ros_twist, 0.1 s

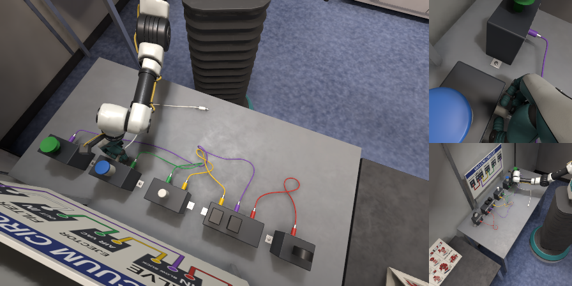R 587 -401 31, 43 18 -89, -35 -87 -35, 11, tips 17 28 106, 18 64 108, 6 44 65, -10 42 58, -22 41 52. Base. Camera 789 -68 718, -35 1 -94, 3 100 0

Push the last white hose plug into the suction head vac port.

twist: {linear: {x: -0.052, y: 0.009, z: 0.069}, angular: {x: 0.01, y: 0.01, z: 0.04}}
gripper: {position: 0.011}
thumb: {thumb_x: 0.005, thumb_y: 0.010, thumb_z: 0.000}
index: {index_x: 0.006, index_y: -0.010, index_z: 0.002}
middle: {middle_x: 0.000, middle_y: 0.003, middle_z: 0.016}
ring: {ring_x: 0.000, ring_y: 0.000, ring_z: 0.000}
little: {little_x: 0.000, little_y: 0.000, little_z: 0.000}
cmd_vel: {linear: {x: 0.000, y: 0.000}, angular: {z: 0.00}}
